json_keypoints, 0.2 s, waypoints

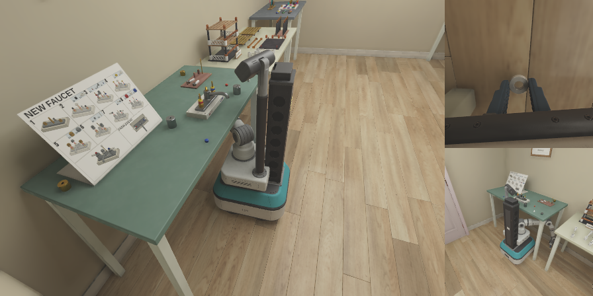R 456 -406 49, 1 -2 -100, -100 -5 -1, 29. Base. Camera -238 1114 1457, 29 -71 -64, -95 -31 -8
{"arm": {"points": [454.9, -403.2, 169.0, 480.9, -404.3, 49.3, 431.8, -406.8, 48.7]}, "base": [0.0, 0.0, 0.000]}

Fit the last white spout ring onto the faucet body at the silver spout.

{"arm": {"points": [450.6, -353.1, 170.7, 470.8, -346.5, 50.4, 425.8, -355.3, 51.1]}}
